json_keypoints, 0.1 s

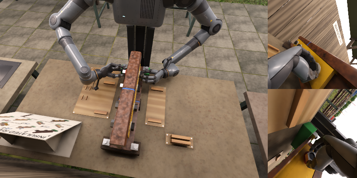R 327 -62 112, 1 100 0, -98 0 -19, 31, tips 16 22 123, 25 68 124, 6 70 125, -14 42 56. L 330 63 118, -1 -100 -1, -96 1 -27, 29, tips 17 -22 123, 25 -67 124, 6 -68 124, -14 -42 57. Base. Camera 840 87 795, -51 -8 -86, -15 99 0
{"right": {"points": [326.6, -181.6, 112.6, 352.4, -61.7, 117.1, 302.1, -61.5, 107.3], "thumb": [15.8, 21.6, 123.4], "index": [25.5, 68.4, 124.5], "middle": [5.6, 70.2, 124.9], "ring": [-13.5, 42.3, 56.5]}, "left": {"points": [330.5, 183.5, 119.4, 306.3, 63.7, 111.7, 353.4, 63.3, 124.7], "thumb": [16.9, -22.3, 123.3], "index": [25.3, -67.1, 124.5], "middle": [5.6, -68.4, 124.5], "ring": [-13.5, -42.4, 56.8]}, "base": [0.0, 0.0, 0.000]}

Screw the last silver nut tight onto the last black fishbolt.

{"right": {"points": [327.1, -182.5, 110.6, 353.4, -62.7, 116.5, 302.0, -62.4, 104.6], "thumb": [15.7, 21.2, 123.4], "index": [25.5, 69.9, 124.5], "middle": [5.6, 71.8, 124.9], "ring": [-13.4, 42.3, 56.4]}, "left": {"points": [332.3, 182.1, 117.2, 307.0, 62.3, 110.6, 356.0, 61.9, 122.4], "thumb": [17.1, -22.0, 123.3], "index": [25.3, -67.8, 124.4], "middle": [5.6, -69.2, 124.5], "ring": [-13.3, -41.6, 57.2]}}
